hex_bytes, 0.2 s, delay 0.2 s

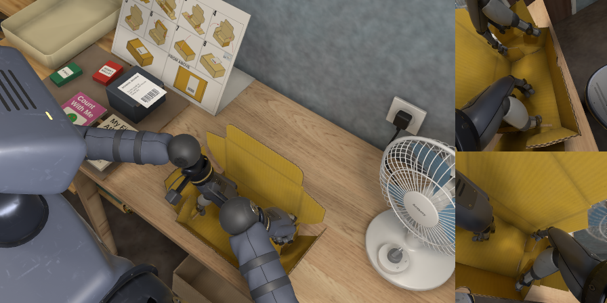R 94 1035 524, 0 99 -14, 75 9 65, 96, tips 15 -12 123, 24 106 124, 6 107 125, -10 40 66, -21 39 59. L -23 1094 621, -14 99 3, -94 -14 32, 50, tips 15 -14 124, 24 -79 125, 6 -79 125, -10 -40 66, -22 -39 60. Base. Camera 1116, 0 80 60, 100 -1 0

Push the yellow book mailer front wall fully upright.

800800800800800800000800800800800800800800800800800800800800800800800800800800800800660800800800800800800800800800800800800800800800800800800
